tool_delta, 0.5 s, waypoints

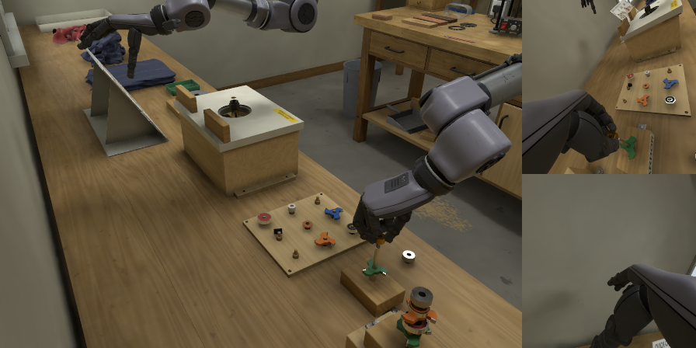R -353 274 942, -57 80 -18, -82 -56 11, 96, tips 15 -12 123, 26 105 124, 5 106 125, -16 106 122, -40 102 103. L 195 480 562, 1 100 0, 96 -1 -27, 11, tips 15 -34 124, 21 -59 125, 5 -59 125, -12 -43 55, -28 -40 50. Base. Camera 1463, -1 53 85, 100 3 0

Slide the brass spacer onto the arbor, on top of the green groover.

R500500500 L500500508500500500489t502487496i499508498m500506498r500500500l500500500 B500500500
